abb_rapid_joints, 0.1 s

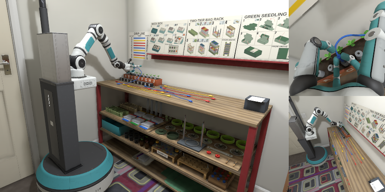R joints -17 38 104 -144 39 -27, 805 139 908, 95 -10 -30, -31 -7 -95, 21, tips 0 -18 132, 112 -36 130, 11 14 132, -12 14 133, -113 -37 129. Torso joints 562. Base. Camera -622 -1312 1173, 71 65 -27, 68 -74 2
MoveAbsJ [-16.9,38.2,104.3,-144.4,39.4,-27.0], vmax, fine, tool0;
g_MoveTo 21.0;
Set_thumb [0.0,-18.5,132.0];
Set_index [111.5,-35.9,130.5];
Set_middle [11.2,14.2,132.2];
Set_ring [-12.2,14.5,132.5];
Set_little [-112.7,-36.6,129.1];
Set_torso [562.0];
Set_base [0.0,0.0,0.0];

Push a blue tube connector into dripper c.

MoveAbsJ [-17.0,38.0,104.2,-142.2,36.9,-29.4], vmax, fine, tool0;
g_MoveTo 18.4;
Set_thumb [0.0,-18.4,132.7];
Set_index [114.0,-37.0,127.8];
Set_middle [-14.8,8.1,111.3];
Set_ring [15.1,17.2,120.4];
Set_little [-113.1,-36.4,128.7];
Set_base [-0.1,-0.1,0.0];
